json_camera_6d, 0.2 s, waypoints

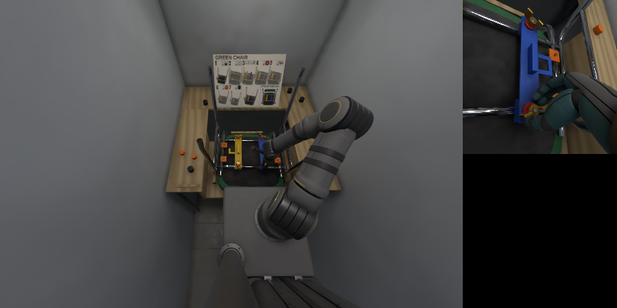R 188 47 865, -20 67 71, 63 -47 62, 27, tips 11 19 104, 20 58 105, 6 59 106. Base. Head 0 62. Camera 914, 0 -47 -88
{"arm": {"position": [0.188, 0.047, 0.865], "rotation": [-0.752, -0.574, 0.324, 0.627, -0.470, 0.622], "gripper": 0.027, "thumb": [0.011, 0.019, 0.104], "index": [0.020, 0.058, 0.105], "middle": [0.006, 0.059, 0.106]}, "base": [0.000, 0.000, 0.000], "head": [-0.002, 1.082]}

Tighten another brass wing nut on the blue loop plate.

{"arm": {"position": [0.189, 0.046, 0.865], "rotation": [-0.584, -0.706, 0.400, 0.773, -0.332, 0.541], "gripper": 0.024, "thumb": [0.013, 0.021, 0.105], "index": [0.020, 0.058, 0.105], "middle": [0.006, 0.057, 0.105]}, "base": [0.000, 0.000, 0.000], "head": [-0.002, 1.082]}
